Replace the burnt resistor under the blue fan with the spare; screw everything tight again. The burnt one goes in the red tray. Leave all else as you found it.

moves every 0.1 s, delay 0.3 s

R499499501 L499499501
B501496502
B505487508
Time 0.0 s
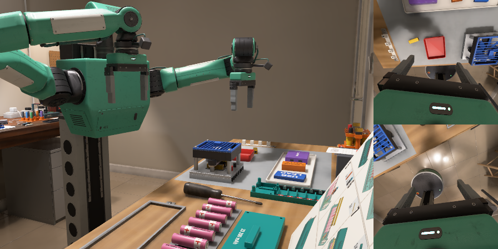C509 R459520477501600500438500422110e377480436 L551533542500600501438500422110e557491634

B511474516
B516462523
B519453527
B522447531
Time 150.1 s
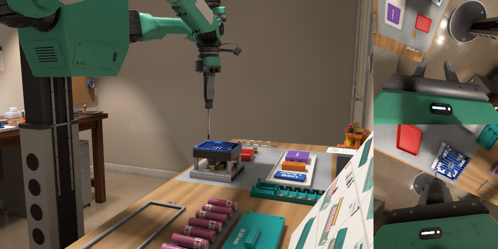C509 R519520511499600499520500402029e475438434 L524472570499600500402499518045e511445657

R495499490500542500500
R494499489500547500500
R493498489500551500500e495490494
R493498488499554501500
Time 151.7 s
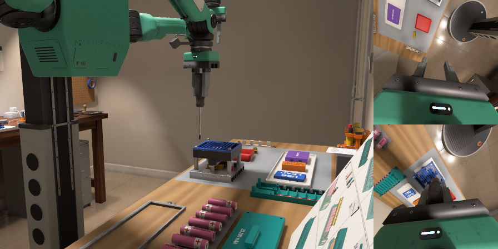C509 R511518494500600500450500587029e465420424 L524472570499600500402499518045e511445657

R494498491499544500500
R495498492499537501500
R496499493499530501500
R497499496500518500500
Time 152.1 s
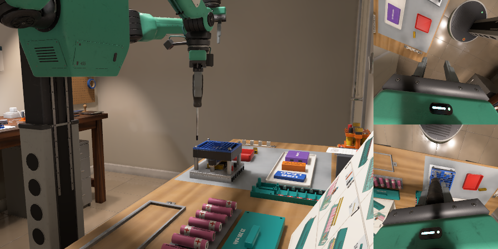C509 R509517490500600500517500599029e463415424 L524472570499600500402499518045e511445657

hold
hold
hold
hold
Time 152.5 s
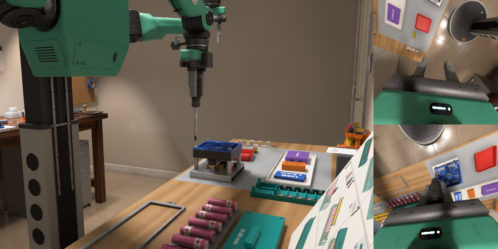C509 R508517487500600500558500582029e461411425 L524472570499600500402499518045e511445657

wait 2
R500505499500501500500
R501510499500502500500
R501510500
R500506500
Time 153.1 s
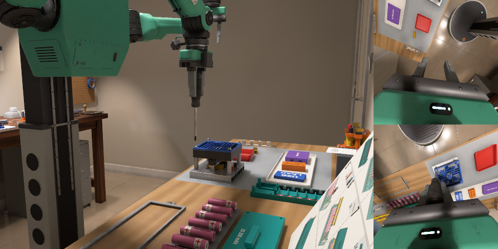C509 R509518487500600500559500581029e462412425 L524472570499600500402499518045e511445657

R499505500500500499500
R498505500500496499500
R498504500501477499500
R499504499501457499500
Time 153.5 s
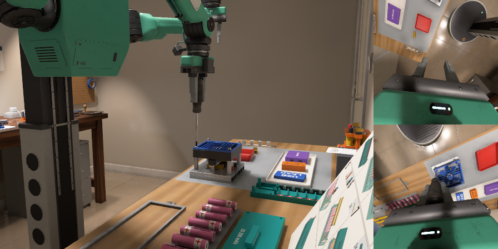C509 R509521487499600500559500580029e463414426 L524472570499600500402499518045e511445657

R499503499501447500500e501517490
R499503499501445500500
R499503499501444500500e501515493
R498503499501444499500
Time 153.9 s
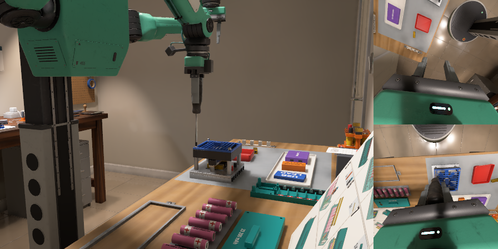C509 R509522487500600500521500598029e463416424 L524472570499600500402500518045e511445657

R498503499501445499500
R498503499501445499500e501513495
R499503498500444499500
R499503498500444499500
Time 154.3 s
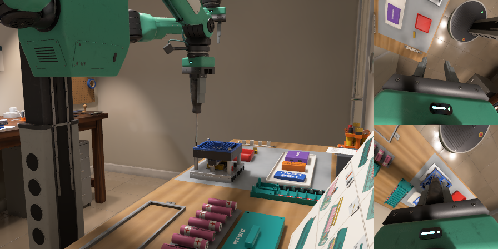C509 R509522488500600500442500581029e463422420 L524472570499600500402499518045e511445657

R499502498500445499500e501511496
R499502498500445499500
R499501498500444498500e501508498
R499500498500444498500
